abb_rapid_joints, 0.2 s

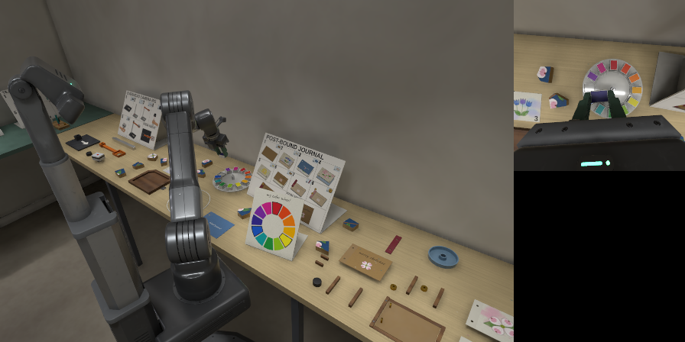R joints -60 56 59 -16 50 47, 504 556 154, 32 13 -94, 38 -92 1, 31. Torso joints 460. Base. Camera -181 -726 928, 48 70 -53, 80 -60 -7
MoveAbsJ [-60.3,55.7,59.1,-16.4,50.2,46.8], vmax, fine, tool0;
g_MoveTo 30.7;
Set_torso [460.1];
Set_base [0.0,0.0,0.0];

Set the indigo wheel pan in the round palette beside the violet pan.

MoveAbsJ [-62.2,61.9,54.7,-18.9,49.4,53.9], vmax, fine, tool0;
g_MoveTo 0.3;
Set_base [-0.1,0.1,0.0];
